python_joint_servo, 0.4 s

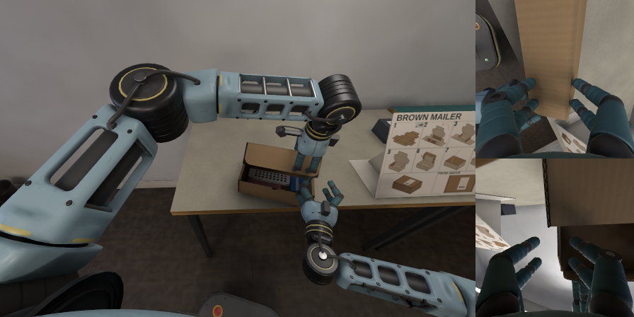R joints 52 48 -99 129 -41 -91 13, 481 -141 121, 100 -6 -5, 6 100 5, 43, tips 19 -29 131, 19 30 131, -19 30 131, -19 -29 131. L joints 108 0 -99 76 -88 81 75, 513 -77 194, 30 -1 -95, 95 0 30, 53, tips 19 34 131, 19 -36 131, -19 -34 131, -19 34 131. Torso joints 631. Base. Camera 131 19 552, 67 18 -72, 25 -97 0
right.servo_j([0.901, 0.838, -1.725, 2.257, -0.717, -1.582, 0.233])
right.gripper.move(0.043)
right.move_thumb(0.019, -0.029, 0.131)
right.move_index(0.019, 0.030, 0.131)
right.move_middle(-0.019, 0.030, 0.131)
right.move_ring(-0.019, -0.029, 0.131)
left.servo_j([1.877, 0.003, -1.729, 1.323, -1.530, 1.411, 1.312])
left.gripper.move(0.053)
left.move_thumb(0.019, 0.034, 0.131)
left.move_index(0.019, -0.036, 0.131)
left.move_middle(-0.019, -0.034, 0.131)
left.move_ring(-0.019, 0.034, 0.131)
torso.move(0.631)
base.move(0.000, 0.000, 0.000)

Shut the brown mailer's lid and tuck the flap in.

right.servo_j([1.020, 1.157, -1.634, 2.354, -0.369, -1.237, 0.257])
right.gripper.move(0.044)
right.move_thumb(0.019, -0.030, 0.131)
right.move_ring(-0.019, -0.030, 0.131)
left.servo_j([1.882, 0.004, -1.741, 1.324, -1.527, 1.400, 1.309])
left.gripper.move(0.050)
left.move_thumb(0.019, 0.033, 0.131)
left.move_index(0.019, -0.033, 0.131)
left.move_middle(-0.019, -0.034, 0.132)
left.move_ring(-0.019, 0.033, 0.131)
